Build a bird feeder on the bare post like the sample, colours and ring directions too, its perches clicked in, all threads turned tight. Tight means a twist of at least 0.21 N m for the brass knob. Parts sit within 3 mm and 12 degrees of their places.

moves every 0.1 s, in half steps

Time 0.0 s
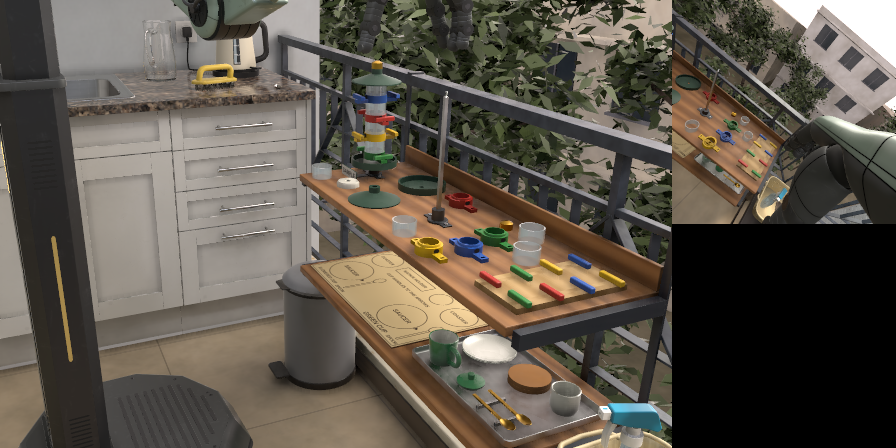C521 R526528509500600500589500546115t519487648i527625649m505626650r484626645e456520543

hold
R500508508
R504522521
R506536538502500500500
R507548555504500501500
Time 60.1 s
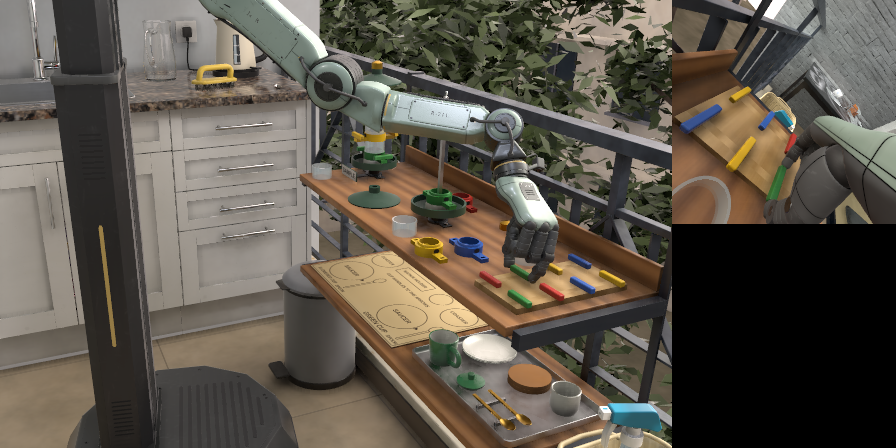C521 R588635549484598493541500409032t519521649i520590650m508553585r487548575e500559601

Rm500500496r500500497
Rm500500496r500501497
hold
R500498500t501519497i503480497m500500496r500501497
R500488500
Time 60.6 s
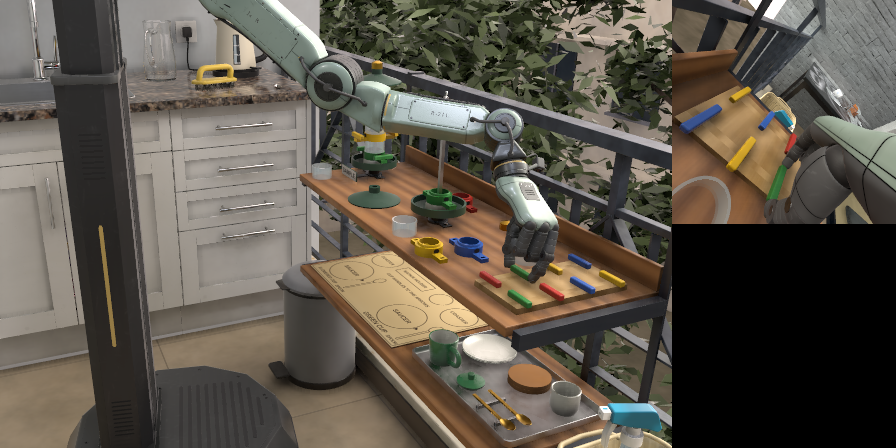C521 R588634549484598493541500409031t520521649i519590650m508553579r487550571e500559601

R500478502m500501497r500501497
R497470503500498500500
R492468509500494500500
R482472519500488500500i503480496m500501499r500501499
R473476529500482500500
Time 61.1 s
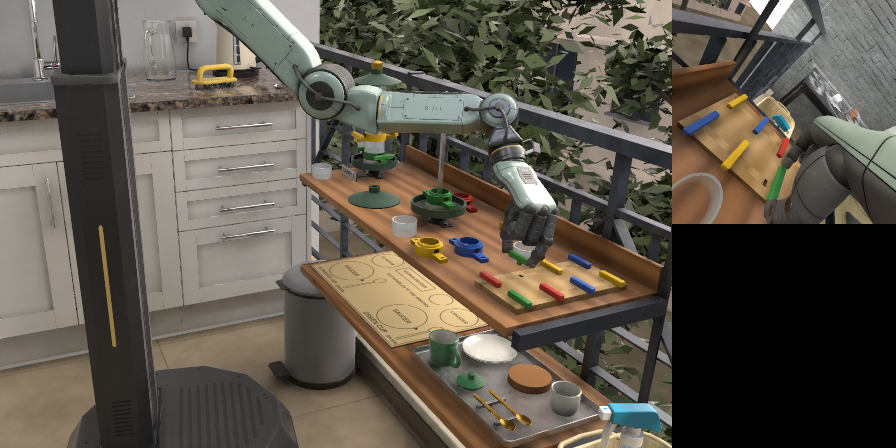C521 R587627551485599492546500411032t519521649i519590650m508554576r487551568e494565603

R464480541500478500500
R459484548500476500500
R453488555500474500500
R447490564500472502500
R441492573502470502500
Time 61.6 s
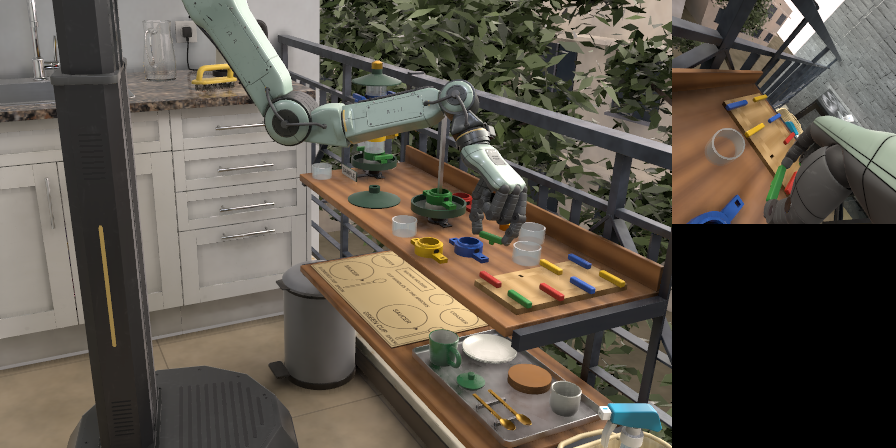C521 R575622565488599488565499424032t519521649i520590650m508555576r487551567e476580610

R438492581502470502500
R437494585500470502500
R439496583502472502500
R444498580502474500500
R445498582502474500500
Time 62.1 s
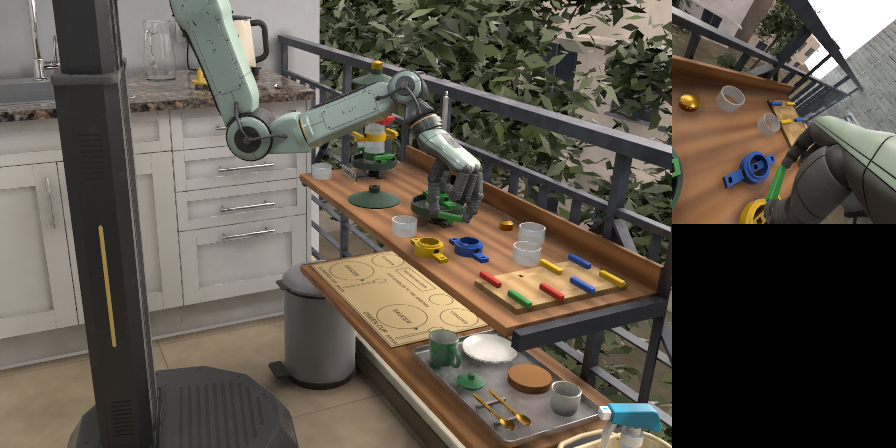C521 R558620587491598485584499445032t519521649i520590650m508555576r487551567e454590617

R444496588502472502500
R445496593502472502500
R447496595502470502500
R453494596502468502500
R459494597502466502500
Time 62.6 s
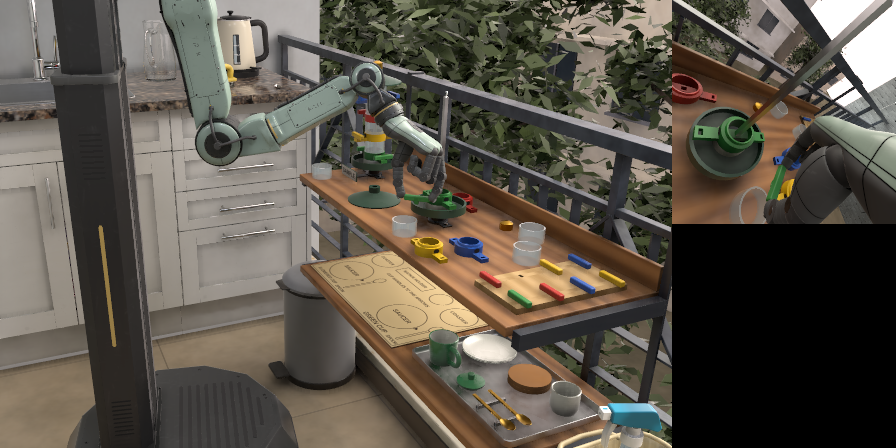C521 R544618612495598483596499470032t519521649i520590650m508555576r487551567e437594621

R470492594502464500500
R481492588502464500500
R496490577502464502500
R510490568502462502500
R525490554502462500500
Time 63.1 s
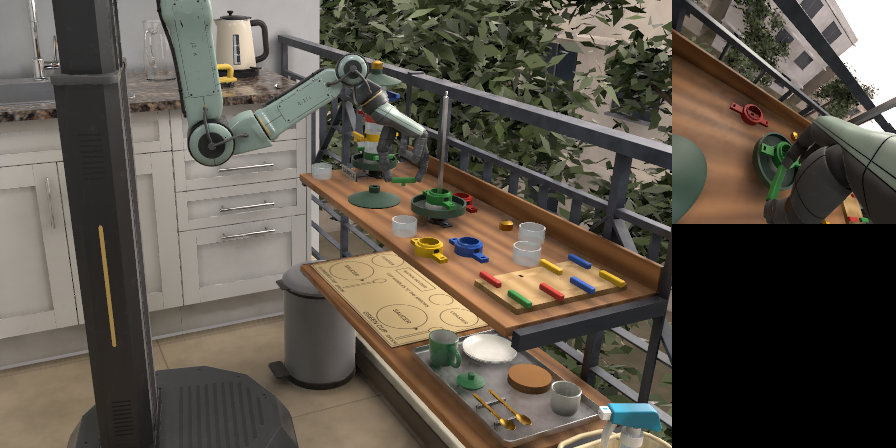C521 R540616634501598482600500505032t519521649i520590650m508555576r487551567e433594622

R536492542502462500500
R544496526502464500500
R548498512502468500500
R544506505502474500500
R537516500502482498500
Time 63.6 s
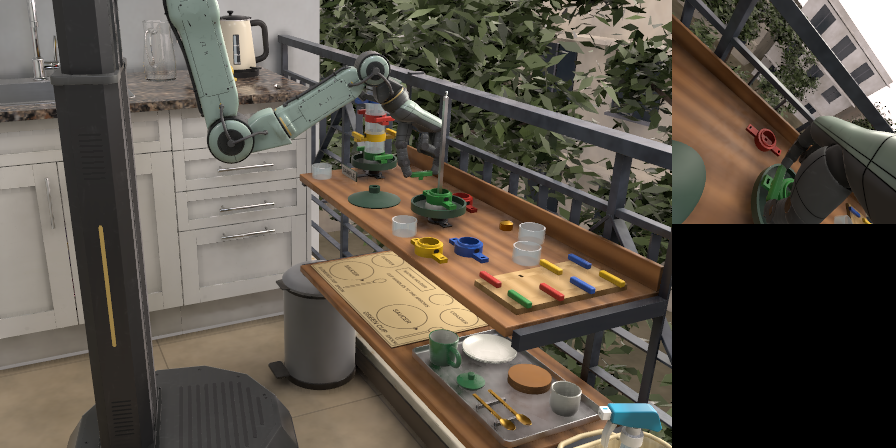C521 R551615641506598483593501536032t519521649i520590650m508555576r487551567e444593623

R521524498500490498500
R506526499500496500500
R500518500
R500508500
hold
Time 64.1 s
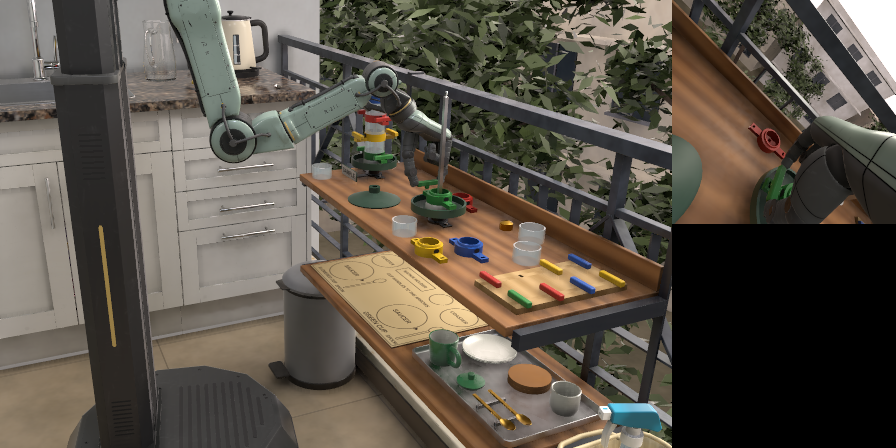C521 R554620641507598484592500540032t519521649i520590650m508555576r487551567e445593623

hold
R500500500
R502502500500502500500
R502504500500504500500
R500506500
R500506500
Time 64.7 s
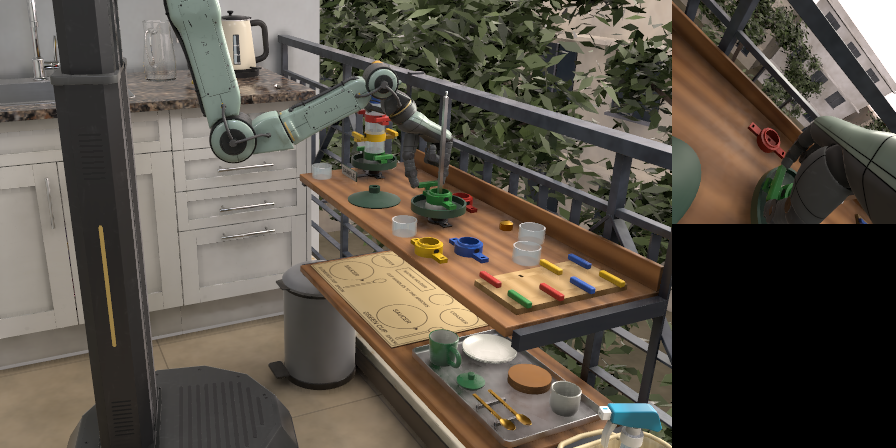C521 R554621641507598484592500538032t519521649i520590650m508555576r487551567e444593623

R500506500
R500508500
R500510500
hold
hold
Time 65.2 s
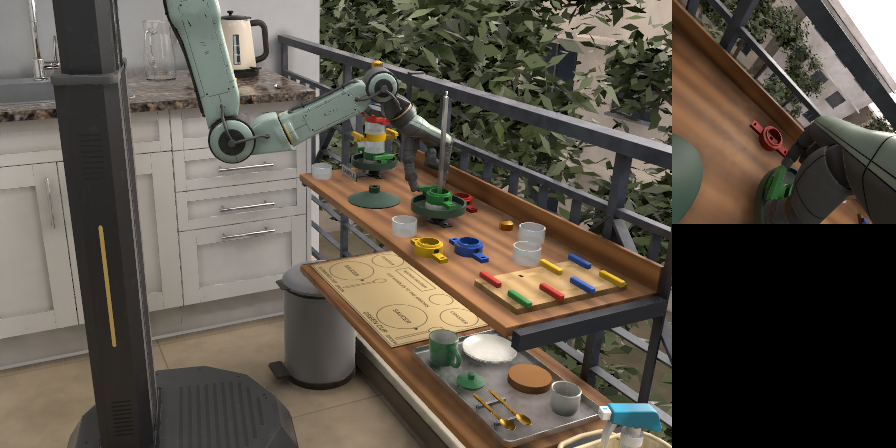C521 R554623641507598484592500538032t519521649i520590650m508555576r487551567e444593623

hold
Rt501510499i501490499
Rt500499500i500499500
Ri500501500
hold
Rt500500499i500501500
Rt500499500i500501500
Rt500495500i500505500m500500501r500500501
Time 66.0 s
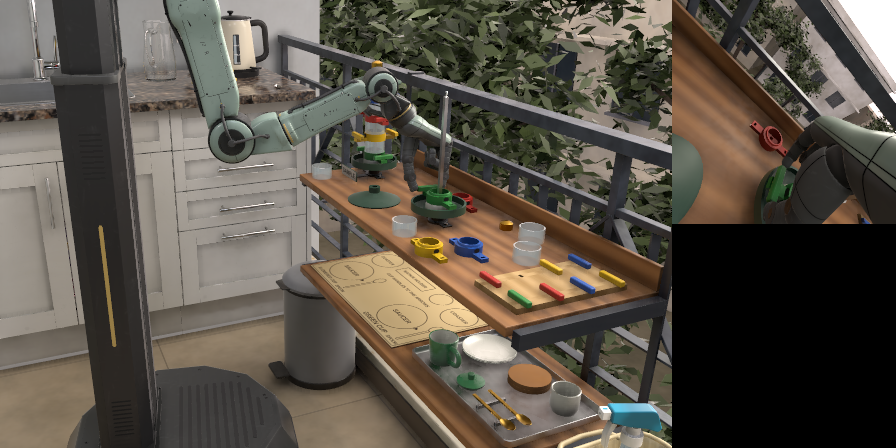C521 R554623641507598484592500538037t519518648i520593650m508555576r487551567e444593623

Rt500493500i500508500m500499506r500498506
Rt500495500i500506500m500500507r500499506
Rm500500507r500499506
Rm500500506r500499506
Rt500501500m500499505r500499505
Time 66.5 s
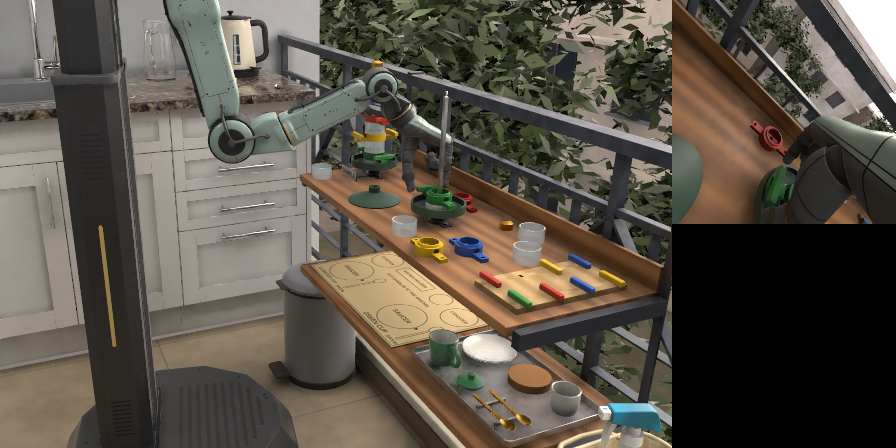C521 R554623641507598484592500538046t519512649i520599650m508554586r487549577e444593623

R500494500m500499505r500499504
R498486500500498500500m500499503
R498480500
R498480500500498500500
R500486500500498500500
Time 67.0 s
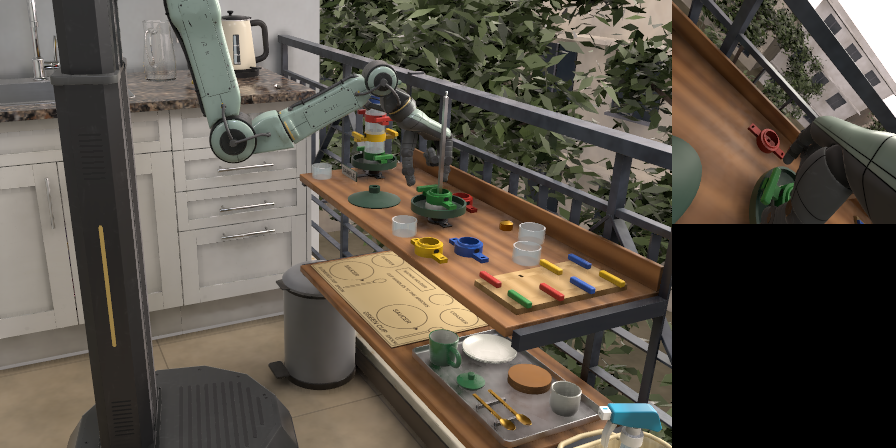C521 R554619641507598484592500540044t519513649i520600650m508553589r487548579e445593623

hold
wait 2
Rt500504500i500497500
Rt500507500i500494500
Rt500510500i500491500
Rt500511500i500489500
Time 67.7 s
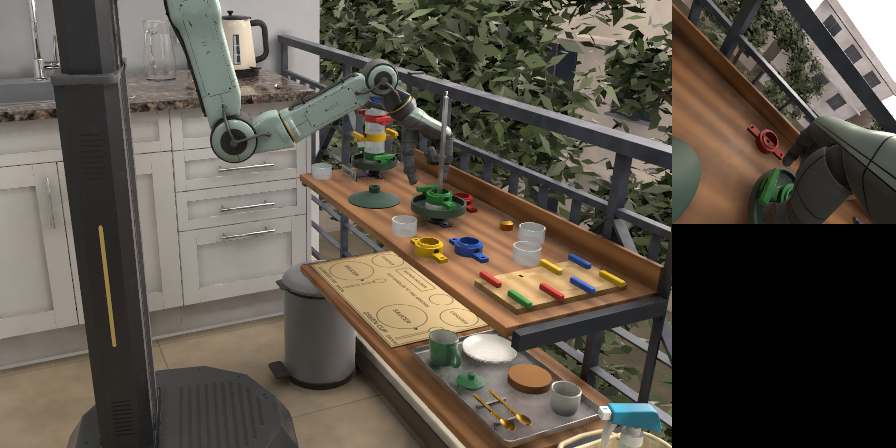C521 R554619641507598484592500540035t519519649i520594650m508553589r487548579e445592623

Rt500510500i500489500
Rt500509500
Rt500502500i500494500
Rt500502500i500495500
Rt500499500i500498500
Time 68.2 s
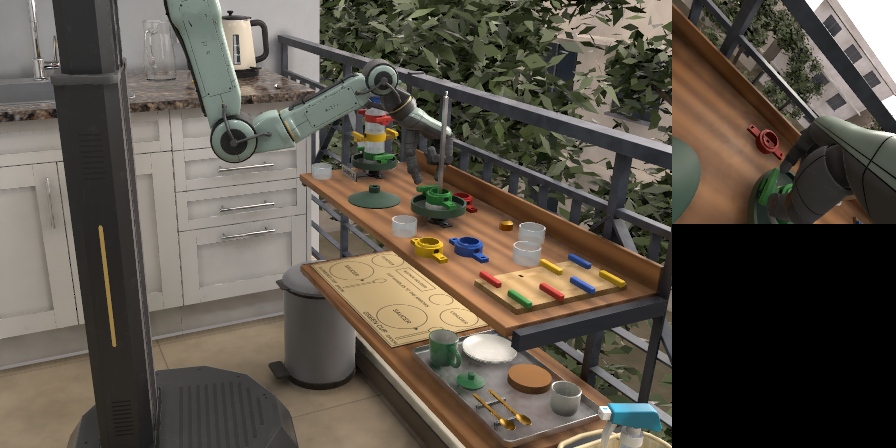C521 R554619641507598484592500540019t519529649i520581650m508552589r487548579e445592623

Rt501513497i502487496m500500498r500500499
Rt500501500i500499500m500500501r500500501
Rt500502500i500498500m500500501r500500501
Rt501511497i502489497m500500498r500500498
Rt500499500i499503500m499500500r499500500
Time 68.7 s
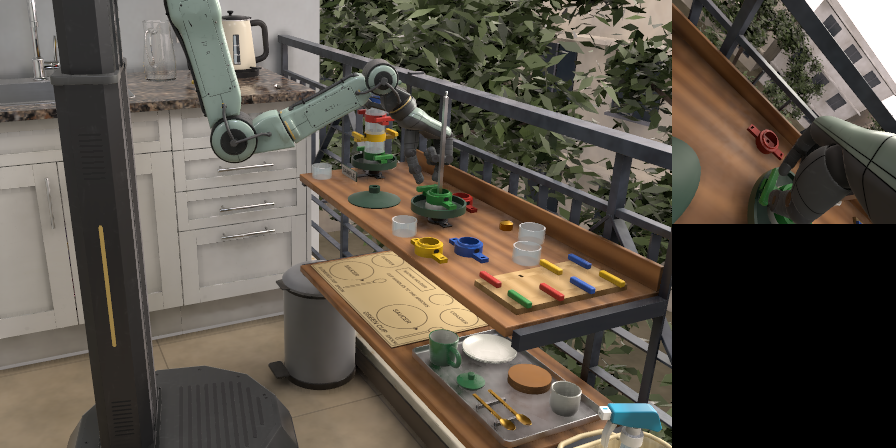C521 R554619641507598484592500540008t520536648i521574649m508552589r487548579e445592623

Rt500496501i499506501m500500501r500500501
Rr500500501
Rt500497501
R498506500
R498516500
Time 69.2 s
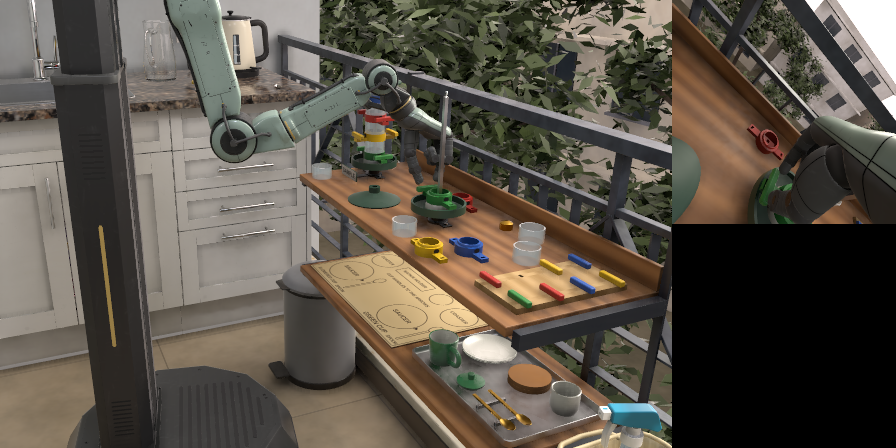C521 R554619641507598484592500540014t519533649i520579650m508552590r487548580e445593623

R500522500
R500524500
R498526500
R498532498
R498534498i500502501
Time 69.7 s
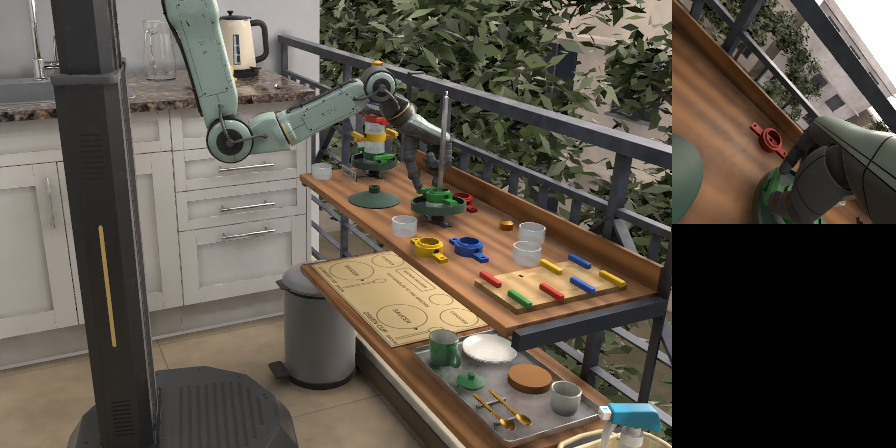C521 R554622641509598484592498540015t519531649i521577649m508552590r487548580e443593623

R498534498t501502500
Ri499504502
Rt502503500i499505502
Rt502504500i499506502
R499522496t502500500i498511501
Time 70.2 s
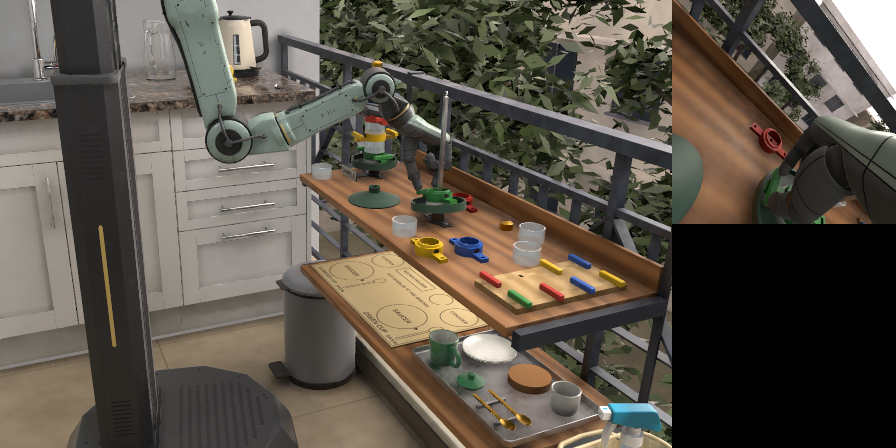C521 R554622642509598485592498540014t518531649i521576650m508552590r487548580e443593623

R499506496t502496500i498516501
R501490496t502490499i498521500
R502476498t502484500i499524500
R494468501500504500500t501482499i500512499
R477468503498508500500t499489500i500503500
